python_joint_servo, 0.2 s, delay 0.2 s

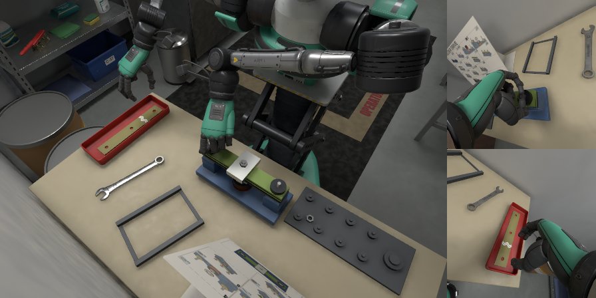R joints 116 103 -105 140 -118 71 -127, 401 -338 954, -1 1 -100, 98 -20 -1, 54, tips 15 12 125, 24 81 125, 7 81 125, -10 40 66, -22 39 60. L joints 125 13 -111 112 77 -87 122, 442 -21 954, -1 1 -100, -91 -41 0, 3, tips 17 -32 106, 23 -58 108, 7 -43 70, -10 -40 62, -21 -39 56. Torso joints 224. Base. Camera 772 282 1542, -46 -38 -80, -60 80 -3
right.servo_j([2.029, 1.791, -1.826, 2.441, -2.066, 1.232, -2.216])
right.gripper.move(0.054)
right.move_thumb(0.015, 0.012, 0.125)
right.move_index(0.024, 0.081, 0.125)
right.move_middle(0.007, 0.081, 0.125)
right.move_ring(-0.010, 0.040, 0.066)
right.move_little(-0.022, 0.039, 0.060)
left.servo_j([2.184, 0.220, -1.931, 1.953, 1.350, -1.510, 2.127])
left.gripper.move(0.003)
left.move_thumb(0.017, -0.032, 0.106)
left.move_index(0.023, -0.058, 0.108)
left.move_middle(0.007, -0.043, 0.070)
left.move_ring(-0.010, -0.040, 0.062)
left.move_little(-0.021, -0.039, 0.056)
torso.move(0.224)
base.move(0.000, 0.000, 0.000)

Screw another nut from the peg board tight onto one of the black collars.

right.servo_j([2.025, 1.791, -1.831, 2.439, -2.071, 1.228, -2.217])
right.move_thumb(0.015, 0.013, 0.125)
right.move_index(0.023, 0.081, 0.125)
right.move_ring(-0.010, 0.040, 0.065)
right.move_little(-0.021, 0.039, 0.059)
left.servo_j([2.179, 0.526, -1.979, 2.109, 1.192, -0.958, 1.284])
left.gripper.move(0.000)
left.move_thumb(0.019, -0.046, 0.099)
left.move_index(0.021, -0.045, 0.100)
left.move_middle(0.007, -0.043, 0.066)
left.move_ring(-0.010, -0.040, 0.058)
left.move_little(-0.021, -0.040, 0.054)
torso.move(0.225)
